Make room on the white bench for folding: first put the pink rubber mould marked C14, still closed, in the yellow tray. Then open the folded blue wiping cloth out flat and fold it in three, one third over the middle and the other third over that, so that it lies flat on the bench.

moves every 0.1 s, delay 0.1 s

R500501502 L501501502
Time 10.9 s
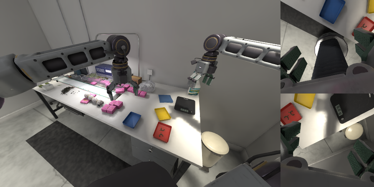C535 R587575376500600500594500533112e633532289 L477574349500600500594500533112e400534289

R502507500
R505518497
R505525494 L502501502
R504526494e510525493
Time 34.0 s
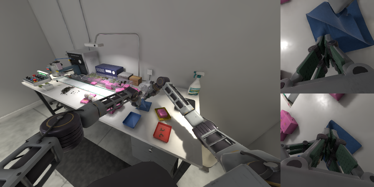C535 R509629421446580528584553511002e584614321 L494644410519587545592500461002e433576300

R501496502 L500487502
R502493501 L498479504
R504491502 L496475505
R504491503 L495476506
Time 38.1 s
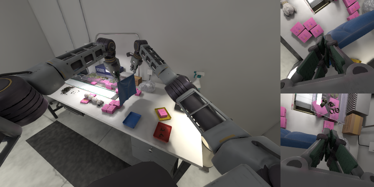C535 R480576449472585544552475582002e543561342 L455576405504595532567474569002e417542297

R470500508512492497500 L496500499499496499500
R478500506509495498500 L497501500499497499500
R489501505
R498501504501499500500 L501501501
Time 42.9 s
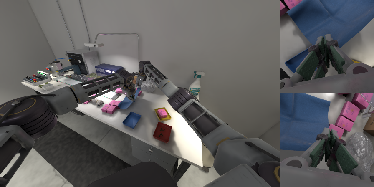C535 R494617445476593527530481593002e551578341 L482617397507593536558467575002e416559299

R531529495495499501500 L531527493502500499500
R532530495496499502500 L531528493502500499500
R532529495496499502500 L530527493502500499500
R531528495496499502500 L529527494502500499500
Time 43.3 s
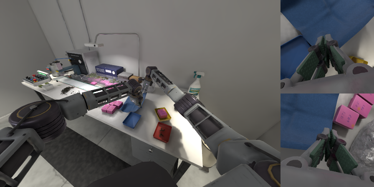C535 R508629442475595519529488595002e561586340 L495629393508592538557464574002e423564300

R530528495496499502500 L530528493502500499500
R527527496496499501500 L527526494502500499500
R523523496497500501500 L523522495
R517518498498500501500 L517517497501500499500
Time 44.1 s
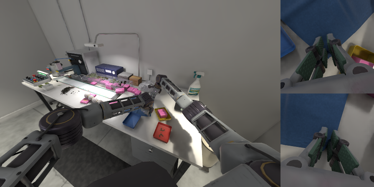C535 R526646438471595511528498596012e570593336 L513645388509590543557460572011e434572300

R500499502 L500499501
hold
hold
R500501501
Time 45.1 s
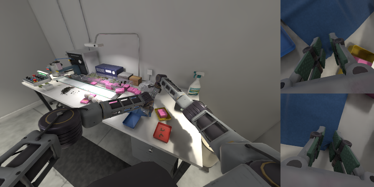C535 R526645438472595511528497596021e571593336 L513644388510590542557460572021e434572300

R502479500500508500500 L501479501502506503500
R501483499499513499500 L502483501502510504500
R502489499499516498500 L502488501503512505500
R501493499500517498500 L503493501504513506500
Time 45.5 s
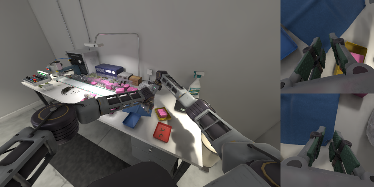C535 R526635437475596515542497591021e574591336 L513635388510589544566461564021e432567301

R501498499500517499500 L503496501504513506500
R502499499500518500500 L503497501503513506500
R502500499500518500500 L503499501503513507500
R501500499500517500500 L503500500504513507500
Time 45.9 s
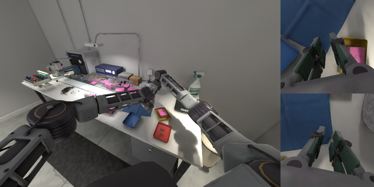C535 R527633436481596521565496576021e578593335 L514632388511588547581464547021e431565301

R501501498501517500500 L503501500504513507500
R501502498501518500500 L502501501504512507500
R502502499501518500500 L503501501504512507500
R502503499502517500500 L503501501503513507500
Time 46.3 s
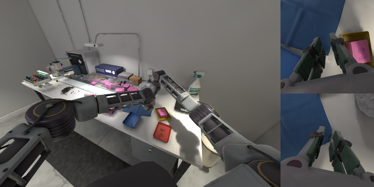C535 R527633435487596527583495556021e580596333 L515632388511586550592471528021e431563301

R502503499502517501500 L502502501503513507500
R502502499502518502500 L503502501504512507500
R502503499503518502500 L503503501504512507500
R501504499503517501500 L503503500504512507500
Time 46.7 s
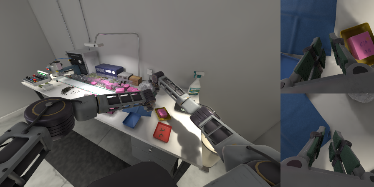C535 R528633434494594532595495532021e581599331 L516632388512584553598480509021e431562301

R501504498503517502500 L502503500504512507500
R501504498504517502500e505505496 L502504501504512507500
R502505499504517502500e505505496 L502505501504512508500
R501506499504515503500e503506496 L503505500503511507500
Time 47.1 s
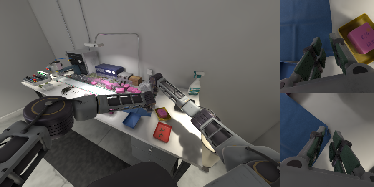C535 R528634433501592539600497506021e582602330 L517633388513582556599492490021e431560301

R501506499503512503500 L502504501502509506500
R501503500502509502500 L502503501502506504500
L502503501501503502500
R500502501500501500500
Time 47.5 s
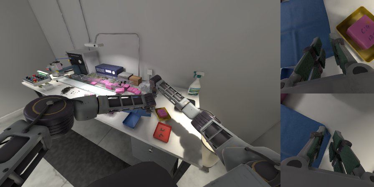C535 R529636432504591542599500490021e582604328 L517635387513581557598500478021e431560301

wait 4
L500501501
hold
hold
L501501501
hold
R500503502 L501502502
R501508505 L501507507
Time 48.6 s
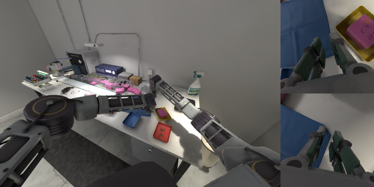C535 R528636432504591542599500489021e582604328 L517635387513581557597500478021e431560301

R501513508 L501513512
R501518509500501500500 L501519514
R501521509 L501521514
R501519506 L501518509
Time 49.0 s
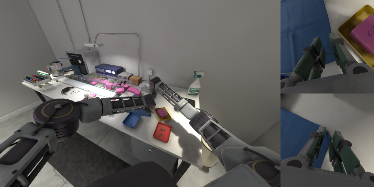C535 R529642435505591542599500489021e580605328 L518640392513581557597500478021e434563301

R501514503500500500496 L500513504501500500496
R499508502 L499507502
R498504501500500500490 L498503502500500500492
R497505502 L497504503
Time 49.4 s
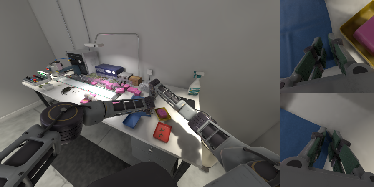C535 R528646436505591542599500489015e579606329 L517644393513581558597500478015e437567301

R497504502500500500497 L498503503499500500497
R497505502 L497504502
R497504502500500500495 L497504503500500500495
R497505502 L497504503
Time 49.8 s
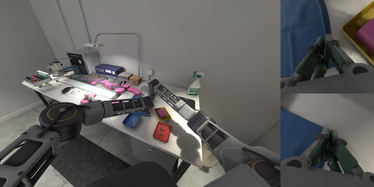C535 R527646436505591542599500488003e578606329 L516645394513581557597500478003e436567301

R497505503 L497504503
R498505502
hold
hold
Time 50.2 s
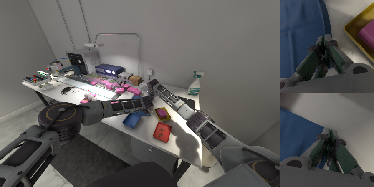C535 R526646437505590542599500489002e577606329 L515645394514581557597500477002e435567301

hold
R498496502500500499500 L497495502500500499500
R495486503500500498500 L494485503500500497500
R488476505502500495500 L487476505499500493500
R482473505503500492500 L481473506499500489500
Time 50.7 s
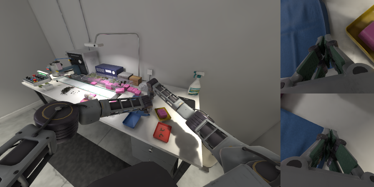C535 R525643437506590542599498489002e575604330 L514641394515580558597498478002e432565301

R474479507503500489500 L473478508499500485500
R469487509503500487500 L468488509499499483500
R467499509504499486500 L466500510499499481500
R469509508505498486500 L468510510499499481500
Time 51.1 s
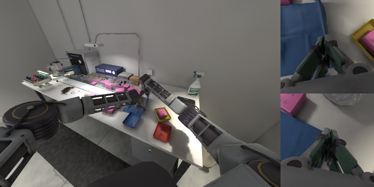C535 R514634439520586546598484489002e563598335 L503632397531576557595478479002e415564299

R472517507505498487500 L470519509499499484500
R475522506504499489500 L474523508500499486500
R483521505502499493500 L482521506500499490500
R490517504501499496510 L489517504500500494510
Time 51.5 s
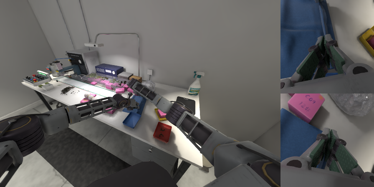C535 R502639442535578552593465489002e546595336 L490638400548567557587455480002e402575293

R496509503501499499508 L496509502500500498508
R499503502500500500515 L500503502500500500514
R500499501 L501498502
R500497501500500501500 L501497501499500501500
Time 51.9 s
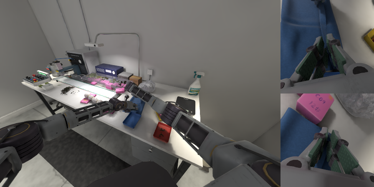C535 R499643442538576553592462489011e541595335 L487642401552564557584450480010e400580291

R501492500499500505500 L503491502500500506500
R504487499497500509500 L506485503501500511500
R508487498496501513500e527501503 L511486503501500515500
R511492496495501515496 L513492502500500518496
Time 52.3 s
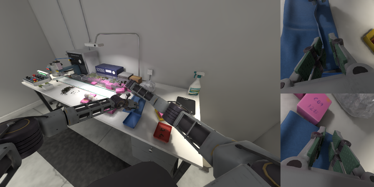C535 R500639442532579552594468490019e545595335 L488638401546568557588457480018e402574293

R512496497496501514500 L515496502500501520500
R512501497496501512495 L516499502500501520493
R512507497495501513500 L516506502500501519500
R512513496495501513500 L515512501500501517500
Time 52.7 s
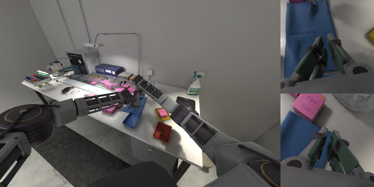C535 R504636440516587546599487489011e556597335 L494635402526578557596483478009e414565298

R505519499497501509500 L506517502500501511500
R494522503 L494520504
R481515506 L480514507
R472505508500500500503 L472506509500500500503
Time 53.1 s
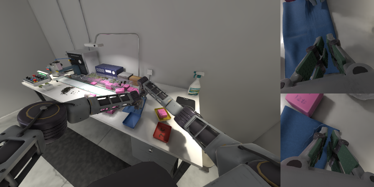C535 R505643439505591542599500488011e559601333 L496641402513581557597500477009e423565300

R472500508 L474501508500500500503
R478500507500500500495 L479501507500500500497
R489501505 L488501505
R497502503
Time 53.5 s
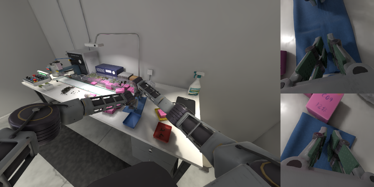C535 R495644442505591542599500488013e548596335 L485642405514581557597500477012e418566299

hold
hold
hold
hold
L501502501
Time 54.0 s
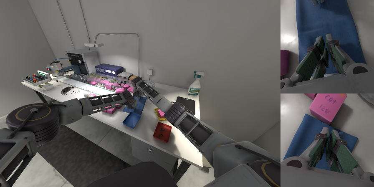C535 R494644442505591542599500488006e547596335 L484642405513581557597500477007e417566299

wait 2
R496495502 L496495502
R490488503501500500504 L490488503500500500503
R483483503503498500500 L482482501502500499500
R478483503506497500507 L476482497504500499508
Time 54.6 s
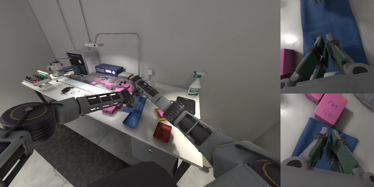C535 R491640442505590543599500489011e545594336 L481639406514580558597500477010e415565298

R474485501510495500500 L470486493507500499500
R474490499512494499505 L470492490508500498505
R477498499512494499500 L471498488508500498500
R478502499512495499500 L475501489508500498500
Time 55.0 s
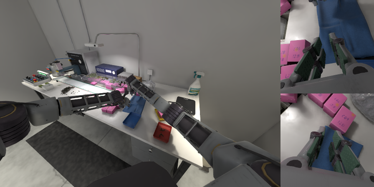C535 R479634442501582557600501497021e544596335 L468633401515573566597500477021e400559293

R484506499510496499500e505509497 L480506492506500498500e475501486
R488507500506497500500 L486507495504500499500
R495506501503498501500 L494505499
R498503501501499500503 L499503500500500500503
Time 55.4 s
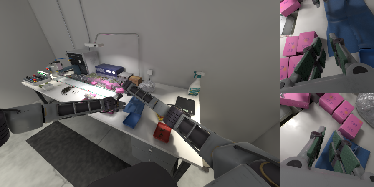C535 R473635441499575566600500502021e545599334 L460634398517567572597500477021e390560288

R501501501500500500500
hold
hold
hold
R504507506498501500500 L504507510
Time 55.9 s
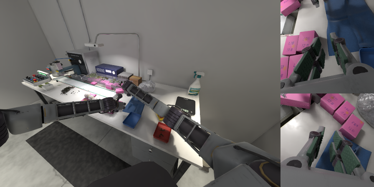C535 R473635441498574567600500502024e545600333 L460634397517567572597500477024e389560287

R508513511496502500505 L507513517498500500500
R510519515496502500500 L509519520497500501500
R510521515496503500500 L508520520498500501500
R506519510497502500500 L506519513
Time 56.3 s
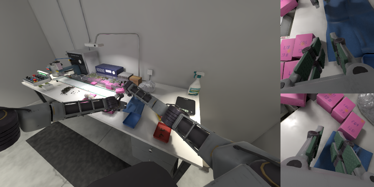C535 R476640445500577564600500500029e542598334 L462639403516569571597500477024e396562291

R503513504499501500493 L503514505500500500493
R503509501 L502509501
R504505501500500500487 L503503501500500500490
R505505502 L504503501
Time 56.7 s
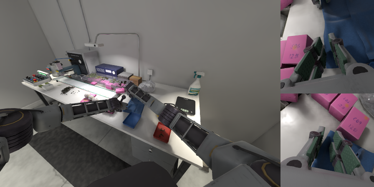C535 R477645447501578562600500498022e539596334 L464644406516569570597500477017e400566293

R505505502499500500494 L504503501499500500496
R505505502 L504504501
R505505501500500500495 L504503501500500500495
R506505501 L504504501
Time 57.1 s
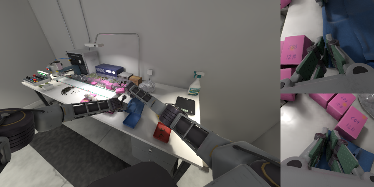C535 R479645447501579562600500498009e540597334 L465644406516569570597500477007e401566294

R505505502 L504504501
R503505502
R502505502499500500500
hold
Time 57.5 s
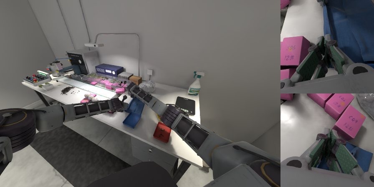C535 R480645447501578562600500498002e542598334 L467644406516569570597500477002e401567294

R502505502
L501502501
R503501501500500501500 L503496501499500501500
R505496500499500502500 L505488500500500503500
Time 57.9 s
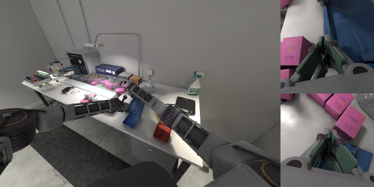C535 R480645447501579562600500498002e541598334 L467644406516569570597500477002e401566294

R508486499498500504500 L509479499501500505500
R510478498497500507500 L514474497502500507500
R515480497495499511500 L521477495502500510500
R520486498494499514500 L526482495503500513500
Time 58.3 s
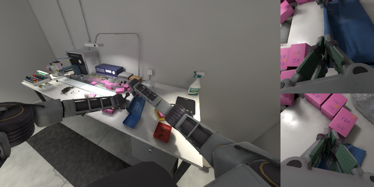C535 R484638446494581559600508498002e548599334 L471634405511569572597508477002e403561294

R523494498494499515500 L530491494503500515500
R522500498494498516500e531510496 L531499494503499515500
R522507498494498516500 L530507494504499515500
R521513499494498515500 L529515494503500515500
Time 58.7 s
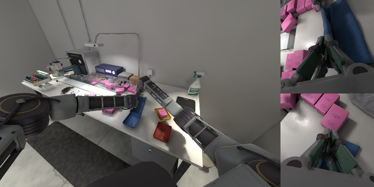C535 R493635445474582551595531499002e560603333 L484631402496566575593530479002e415556298

R518516499495497513500 L526521494503500513500
R515516499496498511500 L521522495502500511500
R512515499497499508500 L515519497502500508500
R507511500498499505508 L510514498501500504510
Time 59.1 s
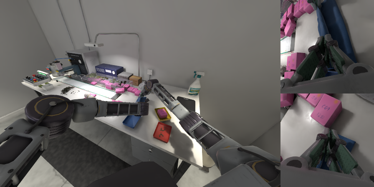C535 R500641443458579545588547498002e568607329 L494639399484561577586548480002e430559301

L505508500500500502508
R501501501499500501512 L501502501500500501514
R500499501 L500499501
R500497501500500499500 L500497501500500499500
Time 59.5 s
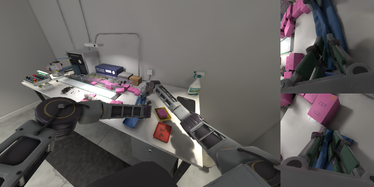C535 R502643443455578543586550498018e569609329 L496641398482560578584550481010e435562301

R500492501501500495500 L499491503499500495500
R499487501501500490500 L497486504498500491500
R497487501501500486500 L495486504497500488500
R494491500501501484497 L493491504497501487500
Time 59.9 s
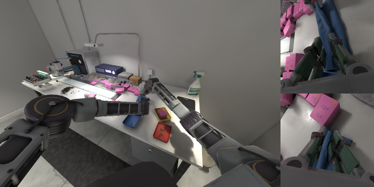C535 R501638443463582544591541499018e568606330 L495636399488563577589542480018e430559301

R492494501501501483497 L491494506497501487500
R491497501501501484500 L490497506497500487497
R492499501501501484500 L488499507496500485500
R492500501501500485500 L487501507496500483496
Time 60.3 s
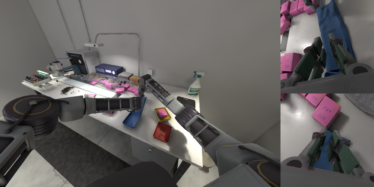C535 R498635443485587546598518498015e562601334 L491633401501567574595522478015e420558300

R493500502500500488500 L487500507496500484500
R495501501500501490500 L490500505496500488500
R498500501 L494500504498500493500
hold
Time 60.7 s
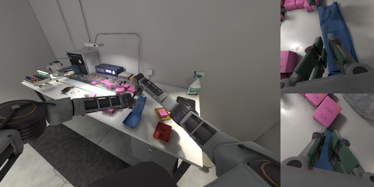C535 R495635442501588547600500498015e554596336 L485633403516570570597501478014e410561297

R501502502500500500500
hold
R500502501500500500503 L500500501
R502501502500503500500 L498494497
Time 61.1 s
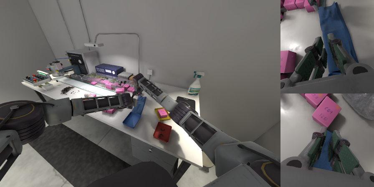C535 R495635443501588547600500498016e553596336 L485633403516569570597500478014e409561297

R505502503499507500505 L496486492499500500503
R507502504499510500500 L490477486498499500500
R508502504500512500506 L484472481497499501510
R509502504500513500500 L476474477494498501500
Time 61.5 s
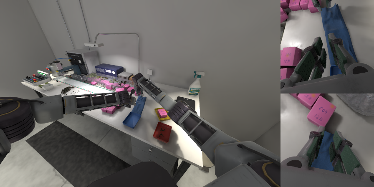C535 R497635444507589546599500486026e551594336 L482625398516570569598500479019e404557295

R510502505500514500506 L470477474491496501511
R510503506501514500500 L465481473489495501500
R509505505501514500505 L462485472489494501512
R509510504502513499500 L461487472488494502500
